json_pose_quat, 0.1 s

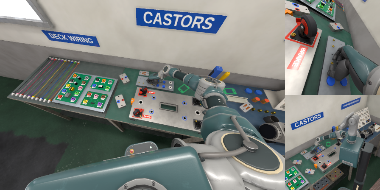R 615 -183 11, -9 6 -99, 60 80 0, 8, tips 18 31 106, 18 65 108, 6 43 74, -10 40 66, -22 39 59. Base. Head -10 60. Camera 126 -10 718, 49 -9 -87, -17 -98 0
{"arm": {"position": [0.615, -0.183, 0.011], "rotation": [0.052, -0.315, -0.947, -0.015], "gripper": 0.008, "thumb": [0.018, 0.031, 0.106], "index": [0.018, 0.065, 0.108], "middle": [0.006, 0.043, 0.074], "ring": [-0.010, 0.040, 0.066], "little": [-0.022, 0.039, 0.059]}, "base": [0.000, 0.000, 0.000], "head": [-0.175, 1.046]}

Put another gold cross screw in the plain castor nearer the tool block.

{"arm": {"position": [0.615, -0.185, 0.007], "rotation": [0.051, -0.315, -0.948, -0.015], "gripper": 0.009, "thumb": [0.018, 0.029, 0.107], "little": [-0.021, 0.039, 0.059]}, "head": [-0.173, 1.045]}
